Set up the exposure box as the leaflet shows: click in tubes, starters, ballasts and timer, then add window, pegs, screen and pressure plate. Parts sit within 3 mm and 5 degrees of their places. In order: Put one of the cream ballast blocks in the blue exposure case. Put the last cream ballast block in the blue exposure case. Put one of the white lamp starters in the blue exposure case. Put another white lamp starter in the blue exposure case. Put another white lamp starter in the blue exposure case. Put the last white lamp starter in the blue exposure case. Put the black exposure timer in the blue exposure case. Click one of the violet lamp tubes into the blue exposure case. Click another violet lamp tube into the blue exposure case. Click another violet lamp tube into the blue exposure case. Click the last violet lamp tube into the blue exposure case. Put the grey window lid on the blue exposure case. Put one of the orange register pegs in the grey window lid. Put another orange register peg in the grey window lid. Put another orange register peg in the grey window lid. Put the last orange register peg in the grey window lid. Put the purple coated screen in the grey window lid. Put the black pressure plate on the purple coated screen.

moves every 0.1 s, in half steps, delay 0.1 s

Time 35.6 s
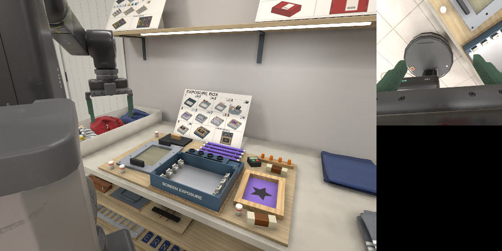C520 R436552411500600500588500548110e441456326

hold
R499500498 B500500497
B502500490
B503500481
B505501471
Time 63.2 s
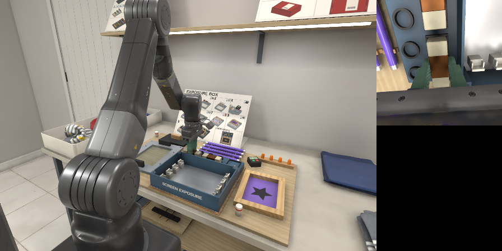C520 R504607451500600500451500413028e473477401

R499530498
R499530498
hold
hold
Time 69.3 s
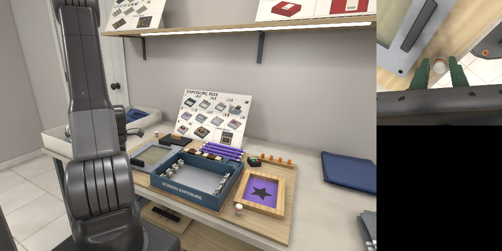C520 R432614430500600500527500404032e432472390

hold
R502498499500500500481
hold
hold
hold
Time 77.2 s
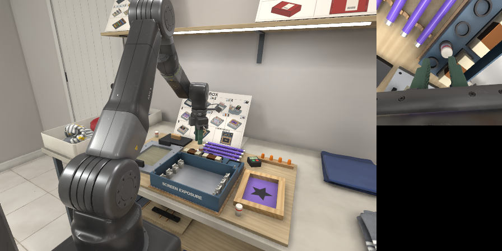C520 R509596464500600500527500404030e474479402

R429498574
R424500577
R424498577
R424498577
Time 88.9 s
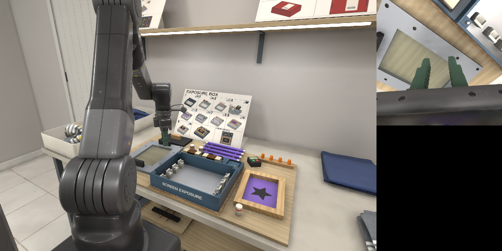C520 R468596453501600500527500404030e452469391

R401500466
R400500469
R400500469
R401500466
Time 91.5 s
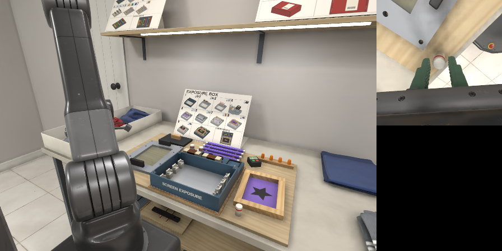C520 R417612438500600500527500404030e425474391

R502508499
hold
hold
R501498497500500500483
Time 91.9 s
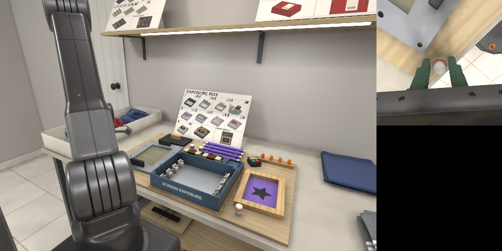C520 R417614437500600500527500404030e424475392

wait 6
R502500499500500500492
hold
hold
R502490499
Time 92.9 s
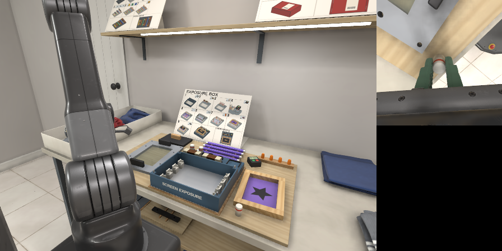C520 R417614437500600500527500404020e424475392

R506478499
R522452502
R541430504
R561420507
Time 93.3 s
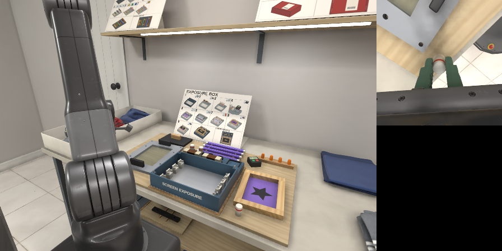C520 R420607438500600500527500404020e430470386

R578426509
R592440513
R602458514
R608478513
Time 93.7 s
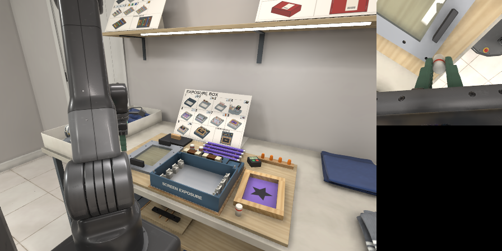C520 R438593440500600500527500404020e443464379

R611492514
R612498516
R612500516
R612500513
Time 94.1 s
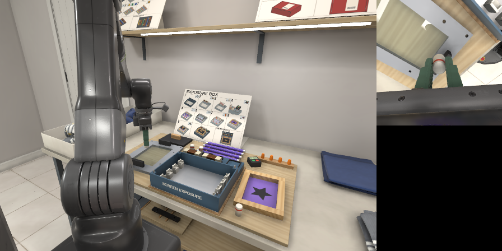C520 R461591444500600500527500404020e452465382

R612500513
R611500514
R612500516
R611500514
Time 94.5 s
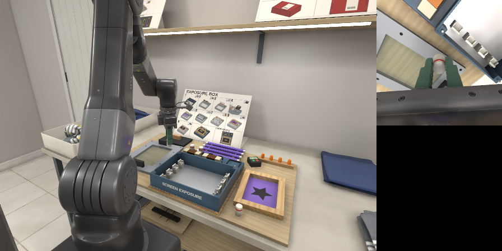C520 R485591447500600500527500404020e463467386

R611500514
R611500514
R609502515
R598514512
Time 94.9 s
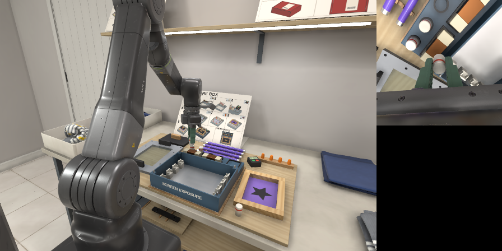C520 R510591450500600500527500404020e475472392

R581530510
R551544506
R526550502
R509540500
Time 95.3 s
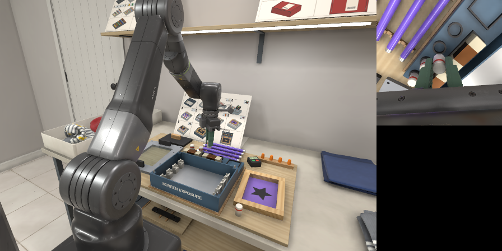C520 R525598452500600500527500404020e483479399

R502522499
R499508498
hold
hold
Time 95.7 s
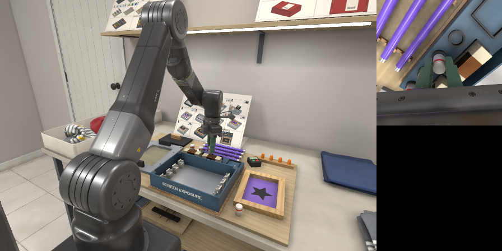C520 R525603452500600500527500404020e484480400

hold
hold
hold
R497498499
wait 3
R499504498
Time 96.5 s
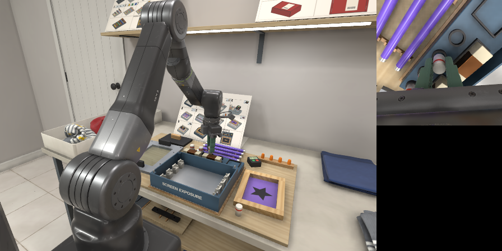C520 R525603453500600500527500404020e484480400

R499508498
R499510498
R499512498
R499514498
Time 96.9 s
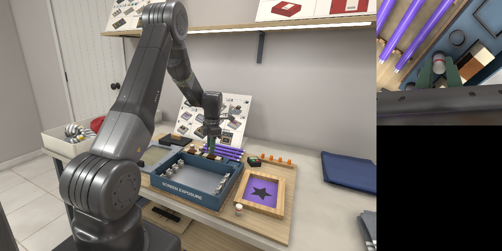C520 R525605453500600500527500404020e484481401

R499516498
R499516498
R499522498
R499526498
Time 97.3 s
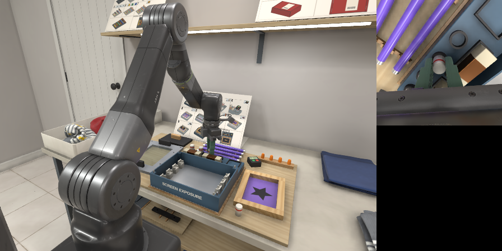C520 R525606452500600500527500404020e484482402

R499528498
hold
hold
R499516498
R499506498
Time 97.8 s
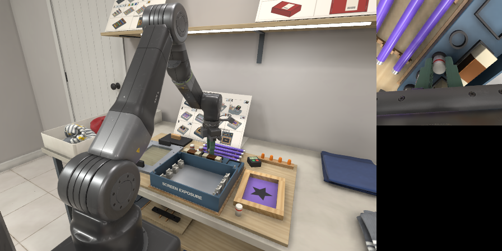C520 R525606452501600500527500404020e484482402

R499500498
R499496498
R499494498
hold
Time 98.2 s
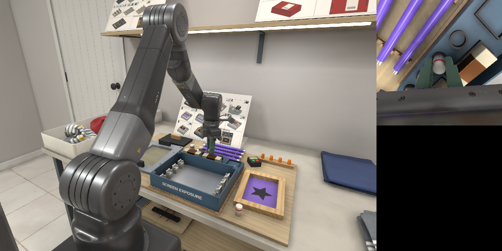C520 R525606452500600500527500404020e484481402

hold
R499496498500500500510
R499498498
hold
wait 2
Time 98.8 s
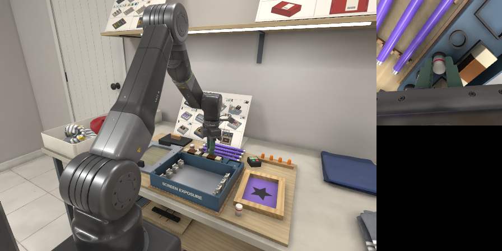C520 R525606452500600500527500404030e484481402

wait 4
R499490498
R499476498
R501458493
R503448480
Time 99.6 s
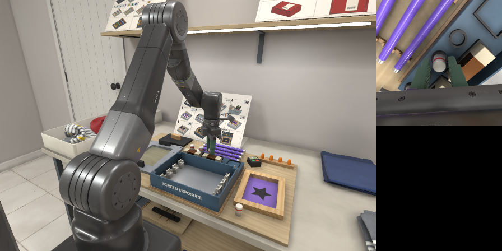C520 R525603452500600500527500404030e483479399

R507458455
R511478430
R516492409
R517496395
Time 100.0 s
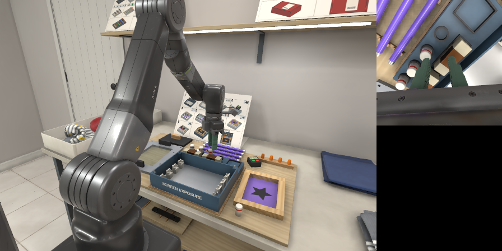C520 R527596441500600500527500404030e483472389

R517498387
R517500387
R518500389
R518498389
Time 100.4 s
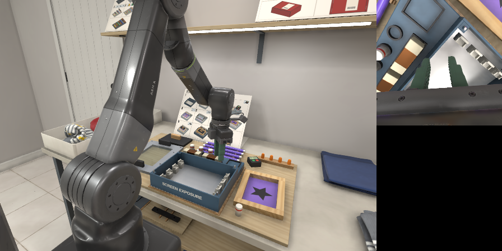C520 R531596418500600501527500404030e484467377

R517498387
R517500387
R517508390
R517518395
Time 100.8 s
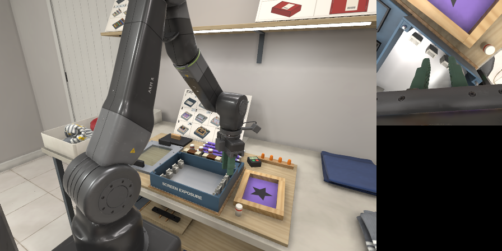C520 R535596394500600501527501404030e486463366

R515534404
R513546420
R507540446
R503522473
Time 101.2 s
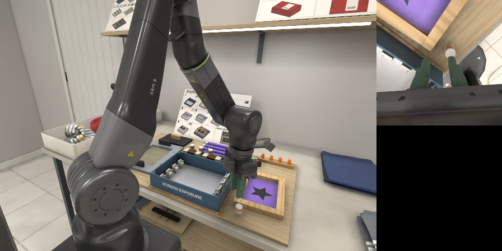C520 R538604375500600501527501404030e494465363

R500508488
hold
hold
hold
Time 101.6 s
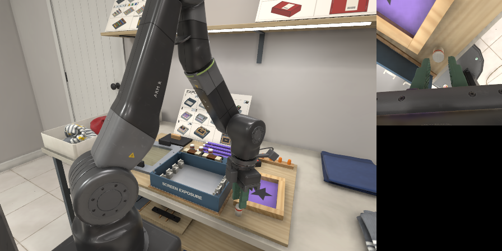C520 R538606372500600500527500404030e495466363

hold
R498500501
hold
R498500501
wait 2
R501500502
R501502502
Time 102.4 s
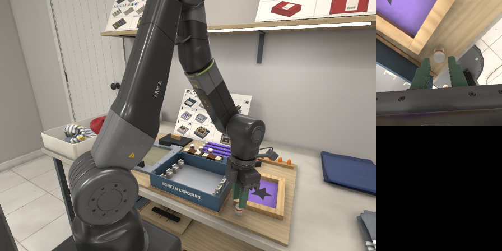C520 R538606373500600500527500404030e495466363

R501510502
R500520500
R500530500
R500532500
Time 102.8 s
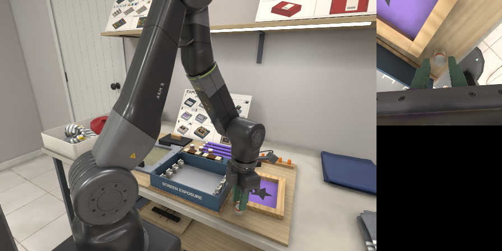C520 R539610373500600500527500404030e499468366

R499524498
R499514498
hold
hold
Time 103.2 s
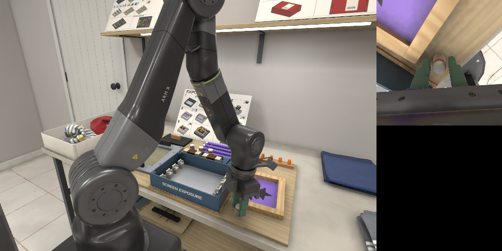C520 R539614373500600500527500404030e502471368

R498498501500500500483
hold
hold
hold
hold
